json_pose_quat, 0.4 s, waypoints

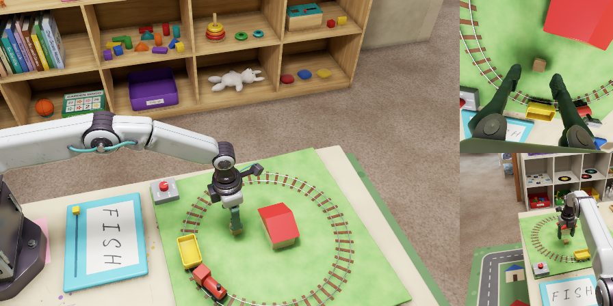R 585 -58 82, 8 1 -100, 7 -100 -1, 54. Camera 447 -635 908, 16 68 -72, 97 -24 -1
{"arm": {"position": [0.585, -0.058, 0.082], "rotation": [0.005, -0.998, -0.035, -0.042], "gripper": 0.054}}

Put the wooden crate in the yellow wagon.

{"arm": {"position": [0.592, -0.063, 0.034], "rotation": [0.004, -0.998, -0.035, -0.044]}}
